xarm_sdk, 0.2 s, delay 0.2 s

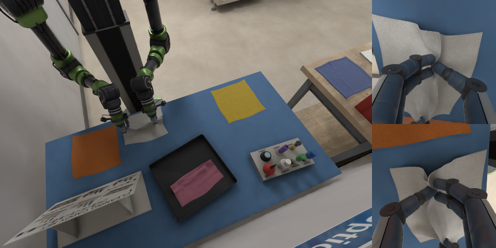R 383 -84 877, -5 0 -100, -99 14 5, 0, tips 0 -7 143, 12 7 145, -12 7 145. L 393 74 875, -1 0 -100, 100 -1 -1, 0, tips 0 6 143, 12 -7 145, -12 -7 146. Base. Camera 922 85 1738, -45 15 -88, 36 93 -3
right.set_servo_cartesian([382.7, -84.3, 876.6, 177.2, -0.2, -98.1])
right.set_gripper_position(0)
right.move_thumb(0.0, -6.7, 142.6)
right.move_index(11.5, 7.1, 144.9)
right.move_middle(-11.5, 6.7, 144.8)
left.set_servo_cartesian([393.3, 73.8, 874.9, -179.2, -0.2, 89.6])
left.set_gripper_position(0)
left.move_thumb(0.0, 6.3, 143.4)
left.move_index(11.5, -6.5, 144.8)
left.move_middle(-11.5, -6.7, 145.5)
base.move(0.0, 0.0, 0.0)

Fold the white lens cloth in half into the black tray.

right.set_servo_cartesian([382.6, -84.6, 898.9, 178.7, -0.3, -98.1])
right.set_gripper_position(2)
right.move_thumb(0.0, -4.1, 141.6)
right.move_index(11.5, 4.5, 143.9)
right.move_middle(-11.5, 5.0, 143.9)
left.set_servo_cartesian([393.4, 73.6, 899.2, -179.1, -0.3, 89.6])
left.move_thumb(0.0, 2.9, 142.1)
left.move_index(11.5, -4.3, 143.7)
left.move_middle(-11.5, -3.1, 144.2)
base.move(-0.1, 0.0, 0.0)
